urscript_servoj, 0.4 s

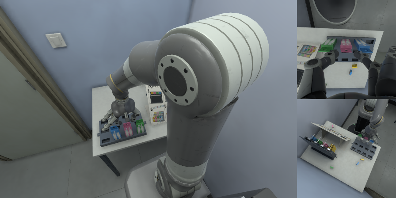R joints 6 2 19 132 -12 53 -85, 410 92 202, -1 4 -100, 12 99 4, 44, tips 0 -35 176, 30 123 159, 0 32 179, -30 119 162. Torso joints 752. Base. Head -23 49. Camera 12 126 819, 60 -26 -75, -39 -92 0
servoj([0.1045, 0.0315, 0.3356, 2.3110, -0.2055, 0.9334, -1.4922])
rq_move(181)
set_thumb([0.000, -0.035, 0.176])
set_index([0.030, 0.123, 0.159])
set_middle([0.000, 0.032, 0.179])
set_ring([-0.030, 0.119, 0.162])
set_torso([0.752])
set_base([0.000, 0.000, 0.0000])
set_head([-0.4042, 0.8536])

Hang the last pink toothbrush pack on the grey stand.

servoj([0.0995, 0.0768, 0.3342, 2.3371, -0.1989, 0.8491, -1.4540])
set_index([0.030, 0.125, 0.157])
set_ring([-0.030, 0.124, 0.157])
set_head([-0.4023, 0.8544])
